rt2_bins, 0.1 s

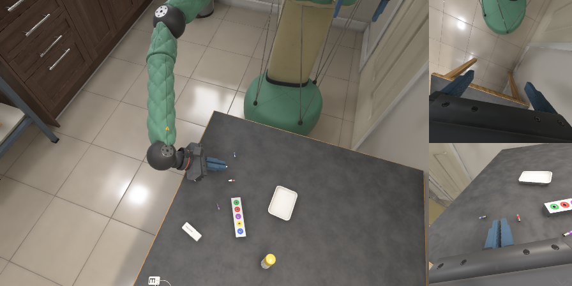R 907 -284 813, -25 81 -52, 95 30 1, 5. L 440 60 1088, 0 0 -100, 0 100 0, 110. Camera 1307 -224 1627, -51 -10 -86, -19 98 -1

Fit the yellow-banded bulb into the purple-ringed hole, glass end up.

0 132 131 134 116 121 129 241 128 128 128 128 128 128 0
